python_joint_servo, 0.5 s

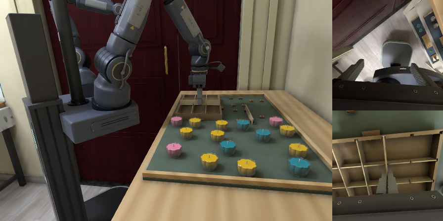R joints 0 24 -24 116 -16 36 42, 377 -335 901, 0 0 -100, -77 -64 0, 1. L joints -32 -2 -7 117 -19 75 32, 308 163 1097, 0 0 -100, 0 -100 0, 110. Torso joints 536. Base. Camera -286 -938 1166, 59 74 -32, 77 -63 -5
right.servo_j([0.000, 0.412, -0.412, 2.025, -0.283, 0.625, 0.728])
right.gripper.move(0.001)
left.servo_j([-0.563, -0.030, -0.120, 2.039, -0.331, 1.304, 0.559])
left.gripper.move(0.110)
torso.move(0.536)
base.move(0.000, 0.000, 0.000)

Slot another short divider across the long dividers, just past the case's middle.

right.servo_j([0.016, 0.447, -0.409, 2.031, -0.278, 0.582, 0.723])
right.gripper.move(0.000)
